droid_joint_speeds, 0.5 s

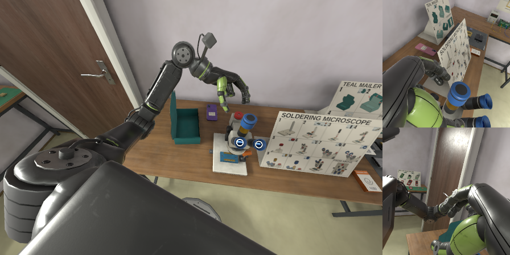R joints 57 63 -10 120 148 -74 0, 254 -166 548, -35 61 -71, 29 79 54, 46, tips 15 16 124, 24 77 126, 7 77 125, -10 40 66, -21 39 59. L joints 47 24 -19 108 82 -89 40, 435 38 372, -41 -63 -66, -85 53 2, 66, tips 15 -6 125, 24 -87 126, 7 -87 126, -10 -42 64, -22 -40 57. Torso joints 463. Base. Head 26 53. Camera 90 31 663, 53 27 -80, 44 -90 0

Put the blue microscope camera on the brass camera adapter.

[0.01, 0.00, -0.01, -0.01, 0.00, -0.01, 0.00, 0.52, 0.000, 0.000, 0.000, 0.000, 0.000, 0.000, 0.000, 0.000, 0.000, 0.000, 0.000, 0.000, 0.000, 0.000, 0.000, -0.01, 0.24, 0.31, 0.10, 0.33, -0.21, 0.02, 0.31, 0.000, 0.000, 0.000, 0.000, 0.000, 0.000, 0.000, 0.000, 0.000, 0.000, 0.002, 0.003, 0.000, 0.000, 0.000, -0.002, 0.000, 0.000, 0.000, 0.00, 0.00]
